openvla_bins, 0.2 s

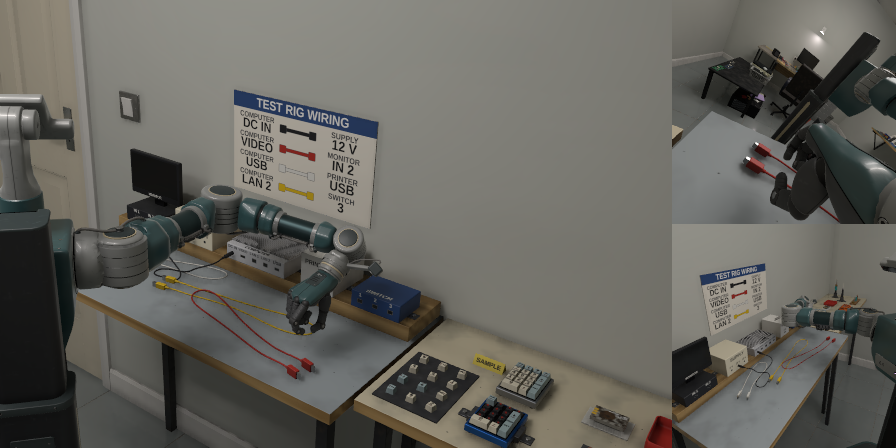R -65 239 1570, -18 97 17, -69 0 -73, 9, tips 18 29 107, 18 64 108, 6 43 74, -10 40 67, -22 39 60. Base. Camera 903, 5 -92 -39

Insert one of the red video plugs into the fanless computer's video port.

126 130 129 127 129 130 24 128 128 128 128 128 128 128 128 128 128 128 128 128 128 128 128 128 128
